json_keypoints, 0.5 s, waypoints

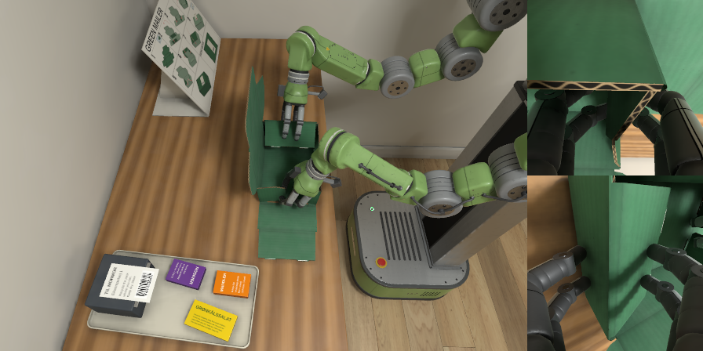R 562 -66 57, 11 50 -86, -3 86 50, 59, tips 18 -36 146, 18 40 147, -18 36 146, -18 -36 147. L 568 149 24, 40 -1 -92, 3 100 0, 0, tips 17 3 145, 18 -11 145, -18 -6 141, -18 8 142. Base. Camera 625 635 867, 1 -55 -83, -100 -2 0
{"right": {"points": [549.1, -126.4, 159.9, 563.1, -100.1, 37.0, 560.7, -31.6, 77.1], "thumb": [18.5, -35.9, 146.4], "index": [18.4, 39.5, 147.0], "middle": [-18.4, 35.7, 146.3], "ring": [-18.4, -35.9, 146.5]}, "left": {"points": [520.1, 150.2, 133.7, 568.3, 158.8, 23.7, 567.7, 138.8, 23.7], "thumb": [17.2, 2.7, 145.0], "index": [18.4, -10.8, 144.7], "middle": [-18.4, -6.5, 141.2], "ring": [-18.4, 7.5, 141.6]}, "base": [0.0, 0.0, 0.000]}

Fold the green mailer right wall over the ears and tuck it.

{"right": {"points": [551.1, -126.4, 155.8, 564.8, -95.7, 35.6, 562.8, -36.6, 70.0], "thumb": [18.5, -32.1, 146.5], "index": [18.4, 34.1, 146.2], "middle": [-18.4, 30.8, 146.4], "ring": [-18.4, -30.0, 145.8]}, "left": {"points": [555.5, 148.0, 126.6, 572.0, 157.8, 7.7, 571.4, 137.9, 7.6], "thumb": [21.2, 2.2, 140.7], "index": [18.4, -1.0, 142.2], "middle": [-18.4, 4.2, 136.1], "ring": [-18.4, -4.2, 136.2]}, "base": [0.1, 0.1, 0.000]}
